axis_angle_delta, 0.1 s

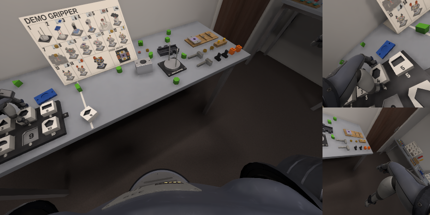R 340 -460 307, 0 0 -100, 87 -50 0, 96, tips 15 -12 123, 21 106 124, 4 106 125, -13 107 122, -28 104 102. L 473 511 40, 0 0 -100, -93 -38 0, 52, tips 15 -12 124, 24 -79 125, 7 -79 125, -10 -43 56, -22 -41 51. Base. Camera 119 -11 504, 54 -8 -84, -15 -99 0

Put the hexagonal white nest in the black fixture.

right position: 0.0 0.0 0.0; rotation: 0.51 0.12 0.85 0.1; thumb: 0.0 0.0 0.0
left position: 0.0 0.0 -0.6; gripper: 3.7; thumb: 0.2 -2.8 -0.6; index: -0.1 1.5 -0.2; middle: 0.0 1.4 -0.4; ring: 0.0 0.0 0.0; little: 0.0 0.0 0.0
base: 0.0 0.0 0.0
